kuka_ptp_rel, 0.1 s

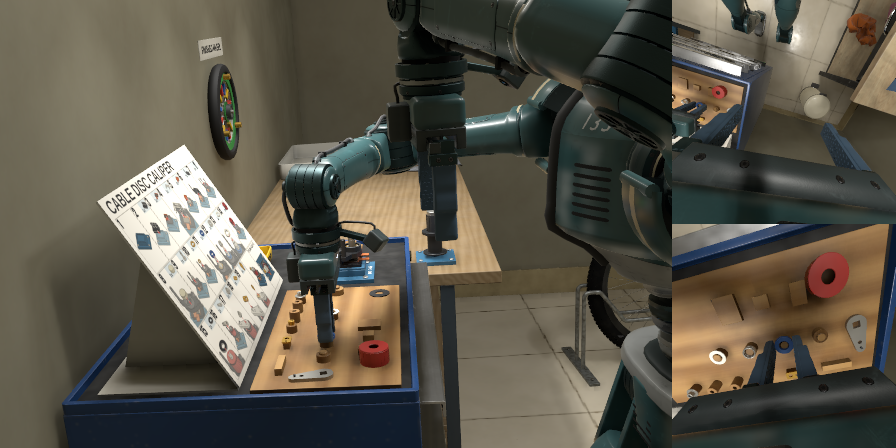R joints 84 28 -87 96 85 -90 73, 460 -84 34, 0 0 -100, 7 100 0, 25. L joints 132 50 -98 119 -54 99 -110, 326 183 263, 0 0 -100, 0 100 0, 110. Torso joints 459. Base. Camera 419 953 466, 1 -97 -26, -100 1 -8

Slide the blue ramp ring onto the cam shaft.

R: PTP_REL {A1 1.02, A2 0.73, A3 0.96, A4 0.49, A5 1.13, A6 -1.29, A7 -0.25}
R: GRIP(0.2)
L: PTP_REL {A1 -0.02, A2 -0.08, A3 -0.01, A4 -0.06, A5 -0.01, A6 -0.01, A7 0.00}
